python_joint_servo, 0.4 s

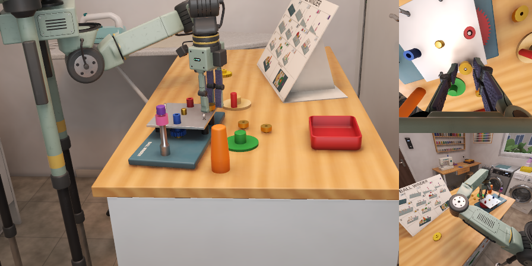R joints -4 106 74 104 71 101 124, 521 -358 77, 0 0 -100, 74 67 0, 33. Torso joints 594. Base. Camera 253 -1434 473, 20 90 -40, 97 -24 -6
arm.servo_j([-0.073, 1.846, 1.286, 1.810, 1.232, 1.768, 2.165])
arm.gripper.move(0.033)
torso.move(0.594)
base.move(0.000, 0.000, 0.000)

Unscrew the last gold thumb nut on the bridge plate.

arm.servo_j([-0.057, 1.793, 1.244, 1.810, 1.269, 1.821, 2.688])
arm.gripper.move(0.019)
